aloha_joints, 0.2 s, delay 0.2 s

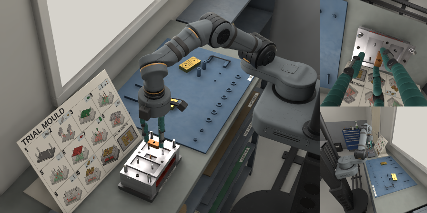R joints 7 -72 44 62 -26 89 -19, 407 393 149, -1 -1 -100, -85 53 0, 47. Torso joints 777. Base. Camera -127 1411 1331, 34 -66 -67, -89 -45 -1
[0.127, -1.260, 0.772, 1.081, -0.451, 1.555, -0.339, 0.37, 0.777, 0.000, 0.000, 0.000]

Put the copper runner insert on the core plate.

[0.114, -1.256, 0.837, 1.056, -0.426, 1.479, -0.305, 0.29, 0.777, 0.000, 0.000, 0.000]
